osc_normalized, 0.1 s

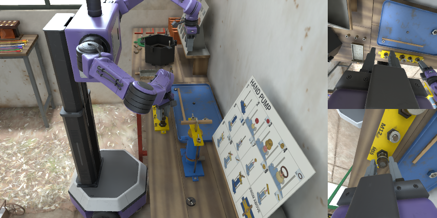R 351 -149 66, 0 0 -100, 76 65 0, 34. L 486 187 270, 0 0 -100, 9 -100 0, 36. Base. Camera 339 -1198 931, 1 79 -62, 100 0 2

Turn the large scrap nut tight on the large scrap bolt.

[0.000, 0.000, 0.000, 0.000, 0.000, 0.000, 0.94, 0.000, 0.000, 0.000, 0.000, 0.000, 0.000, 0.22, 0.000, 0.000, 0.000]
